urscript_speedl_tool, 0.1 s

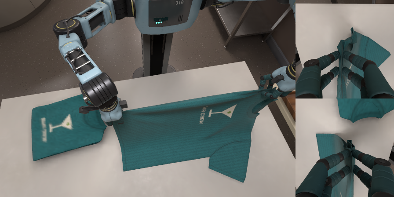R -119 591 192, 0 100 0, -17 0 98, 1, tips 18 3 129, 19 20 129, -19 21 130, -19 6 127. L 467 590 295, 0 100 0, 17 0 -98, 1, tips 19 3 130, 19 -15 131, -19 -17 129, -19 1 128. Base. Camera 852, -1 91 41, 100 1 0

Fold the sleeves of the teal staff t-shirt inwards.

speedl(in_tool([0.000, 0.000, 0.000, 0.00, 0.00, 0.00]), a=5) # right
rq_move(255) # right
set_thumb([0.000, 0.000, 0.000]) # right
set_index([0.000, 0.000, 0.000]) # right
set_middle([0.000, 0.000, 0.000]) # right
set_ring([0.000, 0.000, 0.000]) # right
speedl(in_tool([0.001, -0.002, 0.004, 0.00, 0.00, 0.00]), a=5) # left
rq_move(255) # left
set_thumb([0.000, 0.000, 0.000]) # left
set_index([0.000, 0.000, 0.000]) # left
set_middle([0.000, 0.000, 0.000]) # left
set_ring([0.000, 0.000, 0.000]) # left
set_base([0.000, 0.000, 0.00])
